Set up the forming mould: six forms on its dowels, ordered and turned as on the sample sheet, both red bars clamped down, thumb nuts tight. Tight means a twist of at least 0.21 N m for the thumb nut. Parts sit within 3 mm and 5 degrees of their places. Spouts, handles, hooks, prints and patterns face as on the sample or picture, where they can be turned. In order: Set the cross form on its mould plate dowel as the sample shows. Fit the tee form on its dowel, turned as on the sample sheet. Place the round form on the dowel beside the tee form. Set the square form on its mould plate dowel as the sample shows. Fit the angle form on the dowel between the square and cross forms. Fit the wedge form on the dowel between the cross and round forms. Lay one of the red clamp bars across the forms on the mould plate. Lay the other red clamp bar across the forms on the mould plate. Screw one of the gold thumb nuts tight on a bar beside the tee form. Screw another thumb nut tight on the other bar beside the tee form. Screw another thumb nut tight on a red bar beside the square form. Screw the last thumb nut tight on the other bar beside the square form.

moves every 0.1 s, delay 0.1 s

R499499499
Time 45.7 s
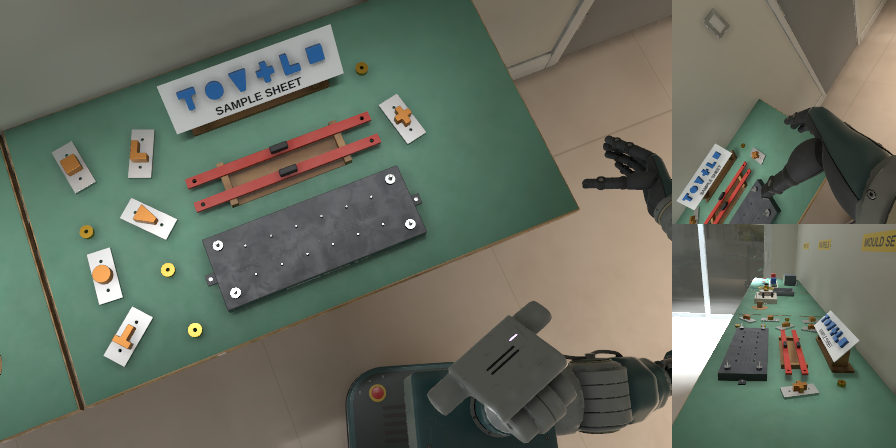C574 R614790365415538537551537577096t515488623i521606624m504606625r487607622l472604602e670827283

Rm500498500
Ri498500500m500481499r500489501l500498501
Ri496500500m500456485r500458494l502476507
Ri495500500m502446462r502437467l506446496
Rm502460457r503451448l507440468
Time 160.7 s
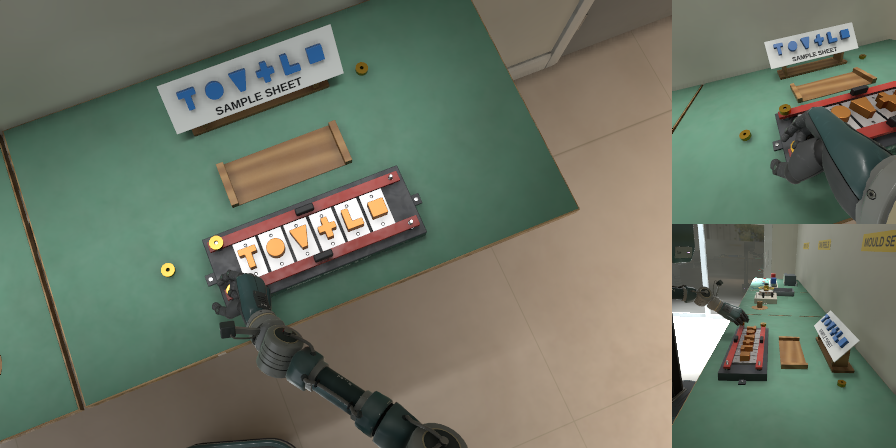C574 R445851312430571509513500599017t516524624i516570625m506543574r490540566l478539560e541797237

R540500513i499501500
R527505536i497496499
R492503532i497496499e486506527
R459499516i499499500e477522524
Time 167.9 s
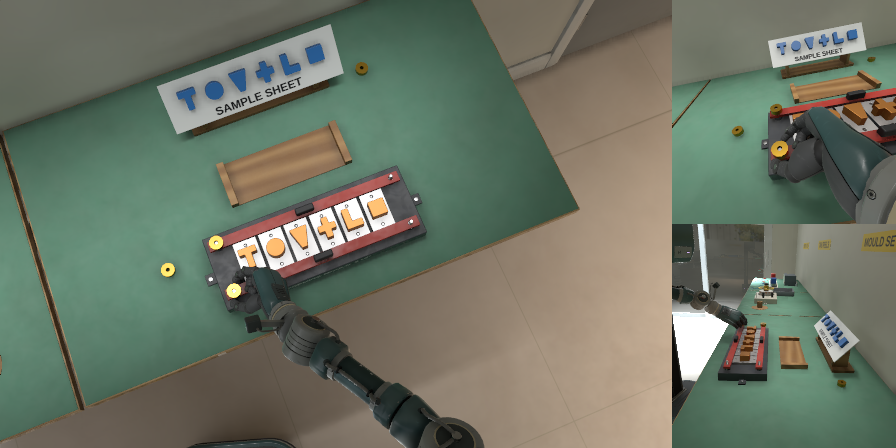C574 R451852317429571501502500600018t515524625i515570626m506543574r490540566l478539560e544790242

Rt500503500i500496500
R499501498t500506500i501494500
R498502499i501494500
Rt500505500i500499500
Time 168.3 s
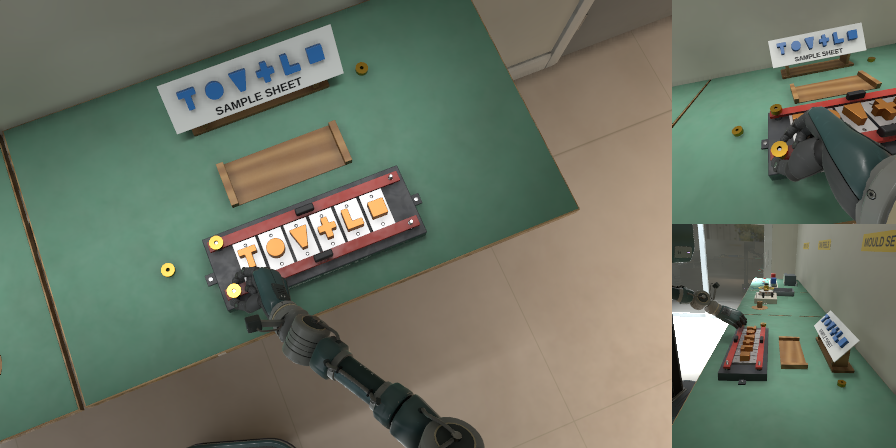C574 R451852317429571501502500600013t515527625i515567626m506543574r490540566l478539560e544790242

R498499499t500506498i500493498
Rt501517494i502482494m500500498r500500498l501500498
R499499499500501500500t503527490i505471489m500500497r500500497
R499499498500506500500t504530488i506469487m500500497r500500497l501500497
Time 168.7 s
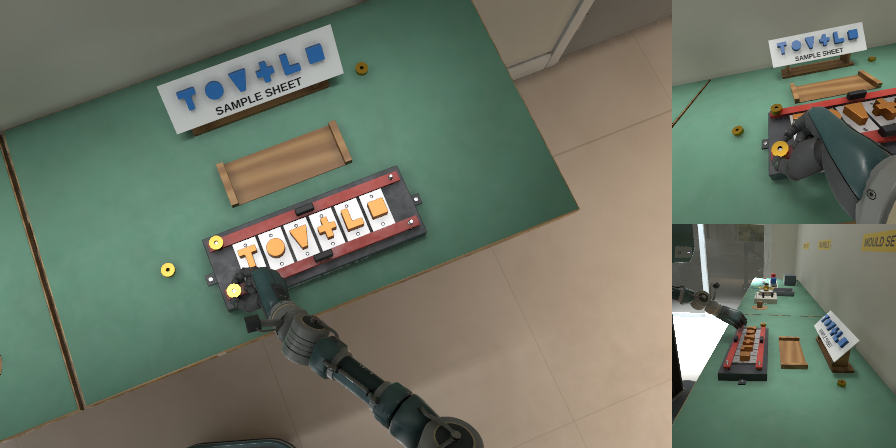C574 R451852317429571501502500600010t515529624i515565625m506543573r490540565l479539559e544790243

R499499497500512500500m500500497r500500497
R499500496500515500500m500500497r500500497l501500498
R499500497500516500500m500500497r500500497l500500498
R500500497500516500500m500500497r500500497l500500498
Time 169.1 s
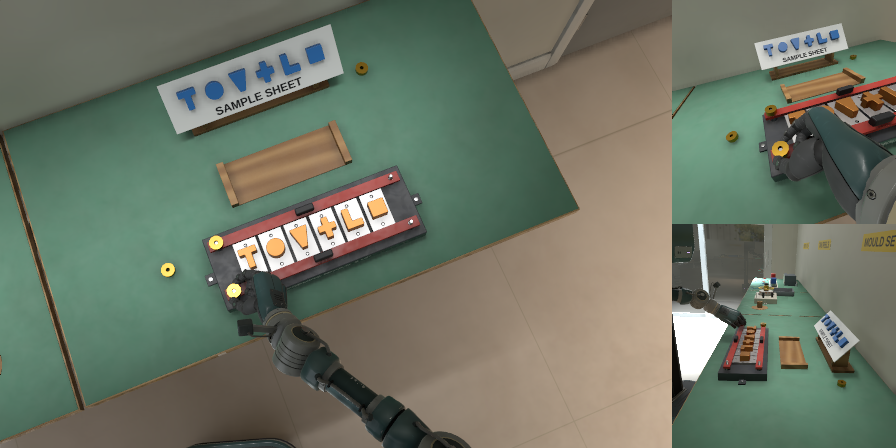C574 R450852317431571514520500598010t513530624i515565625m506544568r490540561l479539555e541799235

R500500497500515500500
R500500498501510500500m500500497r500501497l500501498
hold
hold
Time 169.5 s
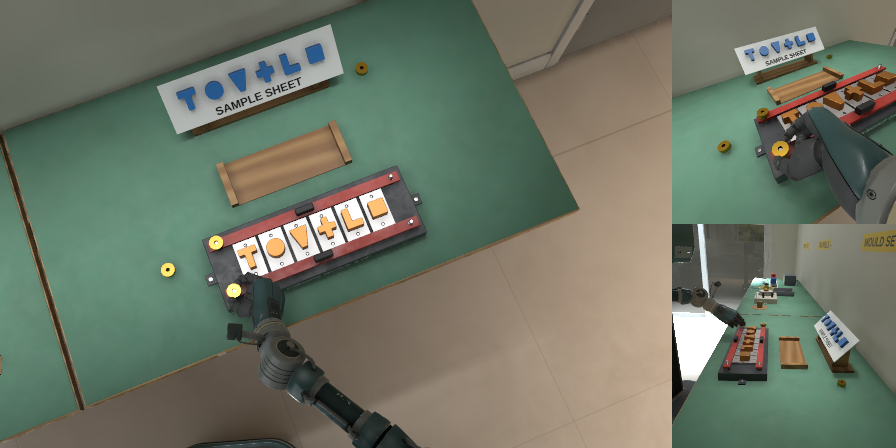C574 R450852317433570523533500594010t513530624i515565626m506544565r490541558l479540553e538805231

Rt507529489m500501498r499501499l500501498
R500500499500502500500
R500500498500508500500
R500500497500516499500r500501499l500501499
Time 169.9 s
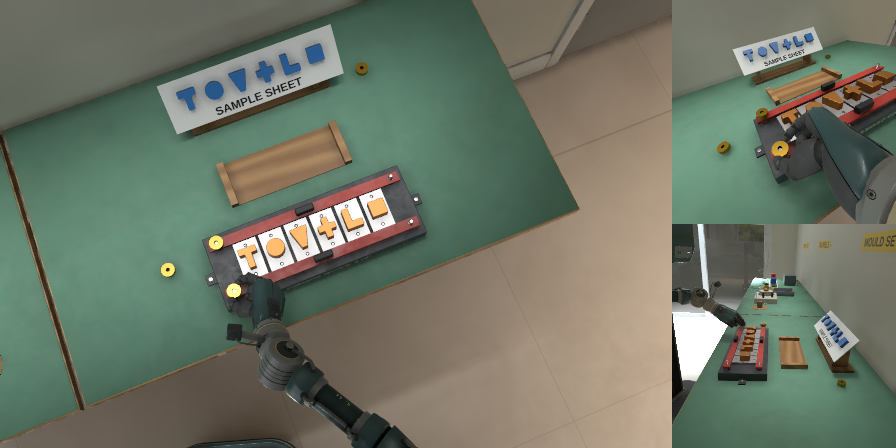C574 R450852317433570525535500594010t514530624i515565625m506545563r490542557l478541551e537805230

R500500496500520499500
R499500496500522500500
R499500496500522500500e471526488
R500500496500521500500
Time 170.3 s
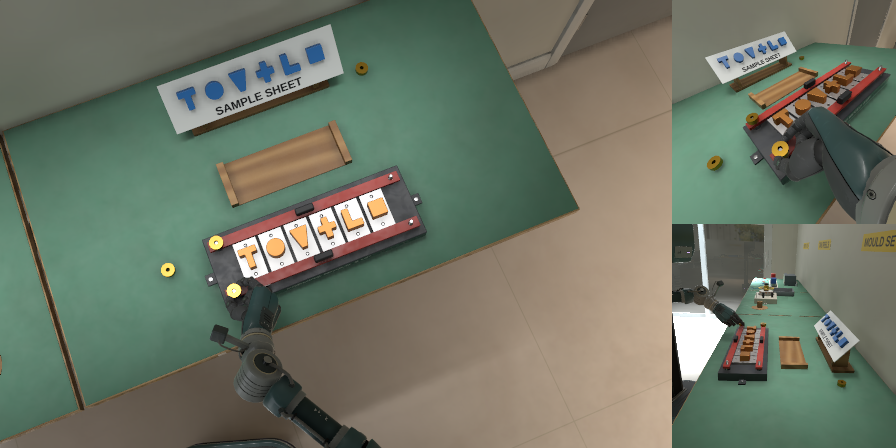C574 R450852317443570543561500579010t512530624i515566626m506545563r490542556l478542551e526818223

R500501496500514499500
Rt510529489r500501500
hold
hold
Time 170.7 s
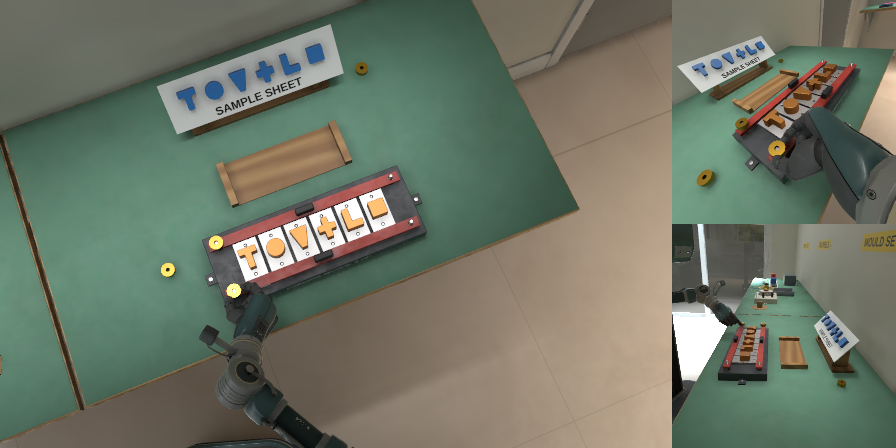C574 R451852316450571550570500571009t515530624i515563625m507545563r490543556l478542551e521821221

R497500500500508500500
R496500499500515500500
R496500499500513500500t505530488i505473488
hold
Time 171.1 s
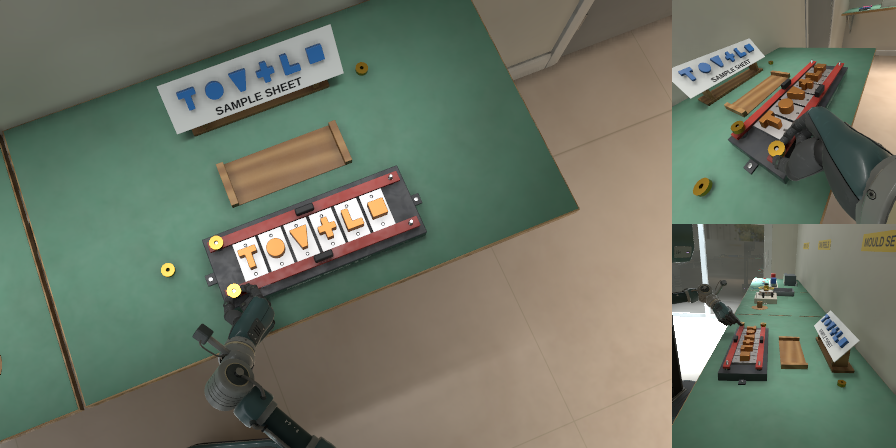C574 R451852316457571556579500561009t514530624i515563625m507545563r490543556l478542551e513826220

R498500501
hold
R498500501500501500500
R497500501500508500500t508529488
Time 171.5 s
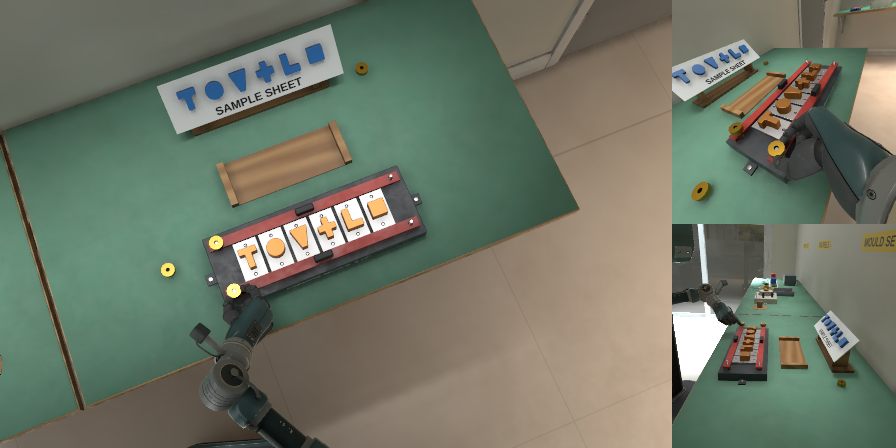C574 R451852316458571556580500560008t514530624i516563625m506545563r490543556l478542551e513826220

R496500500501514500500e475512501
R496500500501512500500
hold
hold
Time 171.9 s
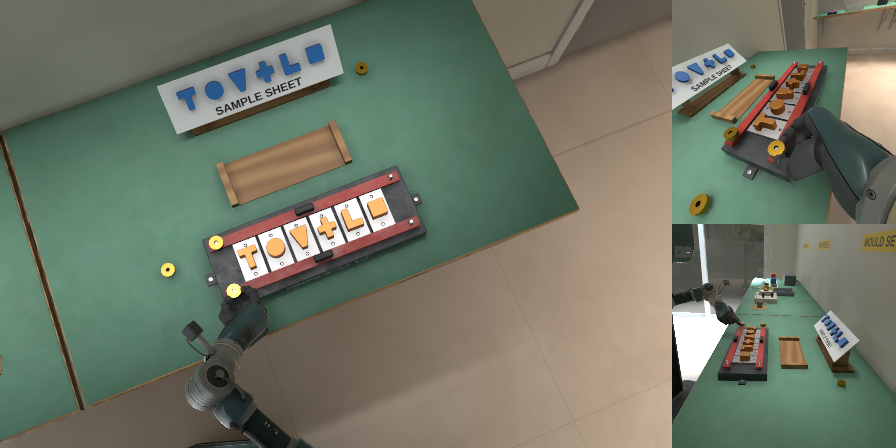C574 R451852315466571562588500548008t513532623i517564625m506545563r490543556l478542551e506830220

Rt507521492i502478491
R498499502t502507498i500492498
Rt500499500i500501500
R498499502i501502500
Rt501499500i501502500
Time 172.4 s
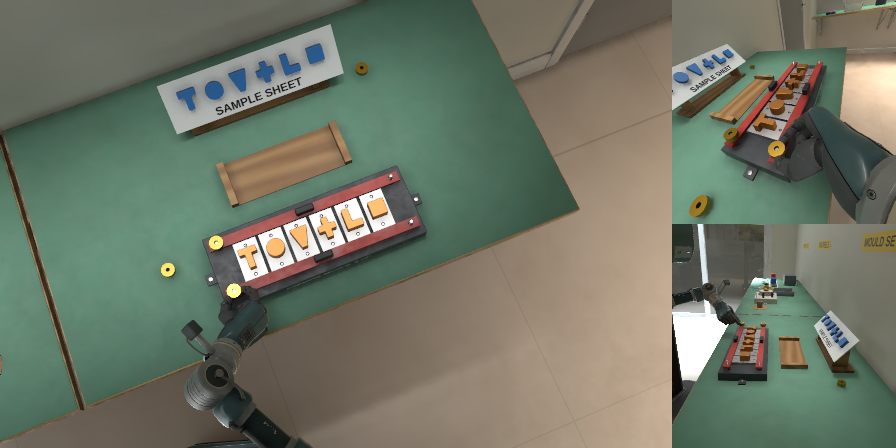C574 R450852316466571562588500548011t512529623i516566626m506545563r490543556l478542551e506830220

R497497501t502499500i501502500
R494487503500499500500t502494500i500505500m500500502r500499501l500499501
R486478505500497500500t503487501i499510500m500499506r500500503l501497503
R468479512500493500500t503486501i499510500m500498507r500499504l500499504e484503522
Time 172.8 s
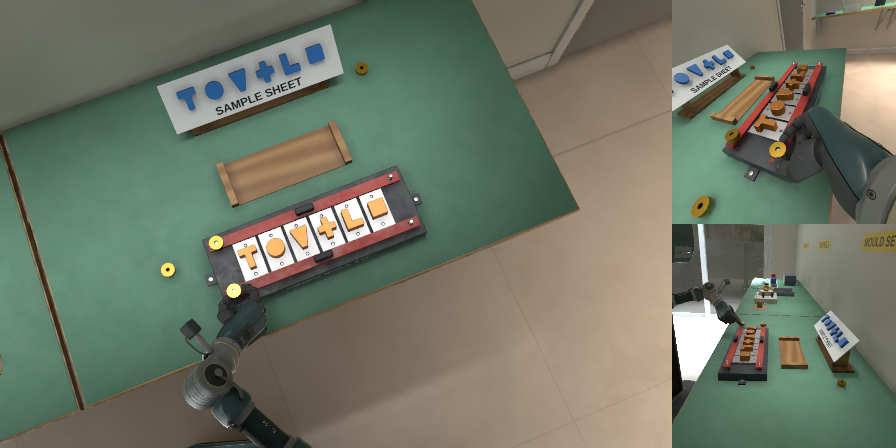C574 R450850316466571562588500548015t512526623i517568626m506545564r490543556l478542551e505830221

R450487518500489500500t502492501i499506500m500499507r500499503l501498504e474504530
R440498523500487500500m500500505r500497504l501499505e469504533
R439509523500487500500t500501500r500498504e468502529
R447518520500488500500m500501502r500498503e473500523
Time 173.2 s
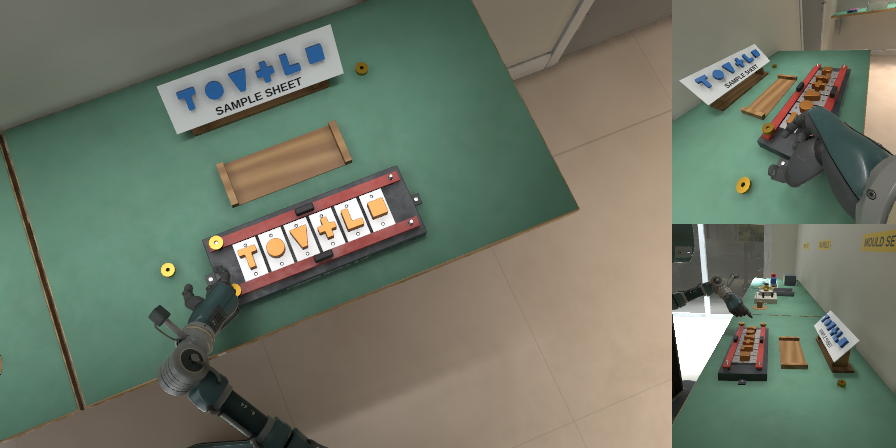C574 R429845324457571556579500561031t515514625i516578626m506543573r490540562l479539557e492832234

R458523515500490500500r500500502l500500502e479499516
R475525508500494500500r500500502e488500507
R488522503
R497514500500499500500
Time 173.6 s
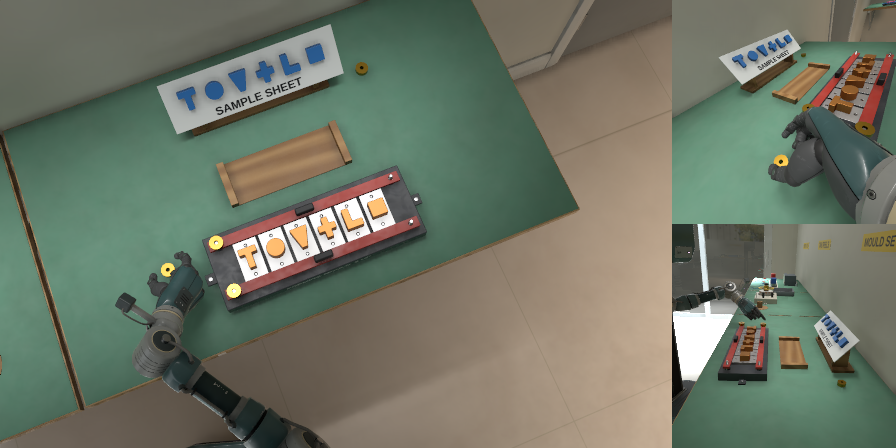C574 R414853329451571551572500569030t515515624i515578626m506544574r490540565l479539559e485831238

Rr500501501
R500501499
hold
R499501499500501500500t500503500i500497500
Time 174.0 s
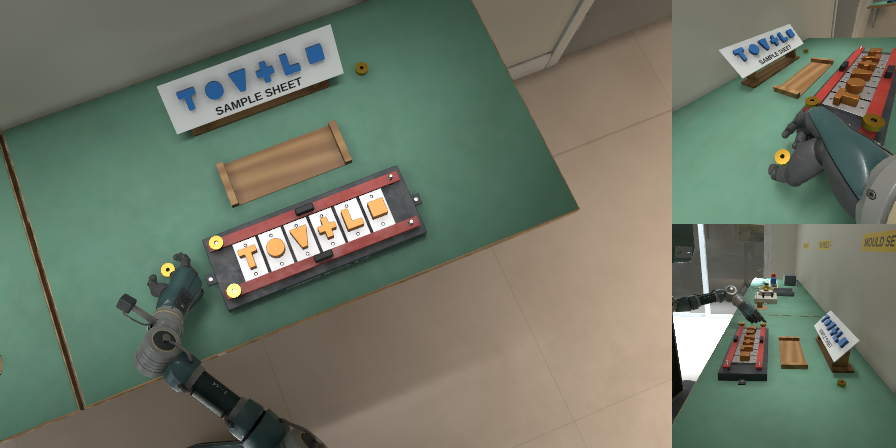C574 R414857330450571550571500570030t515515624i515578626m506544574r490540566l479539560e485832238

R498503499501505500500t500505500i500495500
R498507498501508500500t500505500i500495500
R497511498500507500500t500505500i500495500
R499514499t500504500i500495500
